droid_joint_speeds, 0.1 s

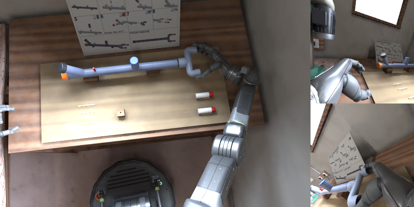R joints 47 39 -6 26 117 -77 -19, 583 -419 78, 13 97 -19, 99 -13 2, 96, tips 15 -21 118, 21 115 119, 4 118 120, -12 109 121, -28 106 101. L joints 4 65 -11 99 133 -29 -24, 480 308 110, 21 -79 -57, -94 -1 -33, 57, tips 15 -11 124, 24 -83 126, 7 -83 125, -10 -40 66, -21 -39 59. Torso joints 277. Base. Camera 247 -180 1019, 20 -5 -98, -19 -98 1

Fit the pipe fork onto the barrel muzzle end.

[-0.27, 0.00, 0.06, 0.47, 0.03, 0.18, 0.21, 0.00, 0.000, 0.009, 0.010, 0.000, 0.000, 0.010, 0.000, 0.000, 0.000, 0.000, 0.000, 0.000, 0.000, 0.000, 0.000, 0.00, 0.00, 0.00, 0.00, 0.00, 0.00, 0.00, 0.40, 0.000, 0.000, 0.000, 0.000, 0.000, 0.000, 0.000, 0.000, 0.000, 0.000, 0.000, 0.000, 0.000, 0.000, 0.000, 0.000, 0.000, 0.000, 0.00]
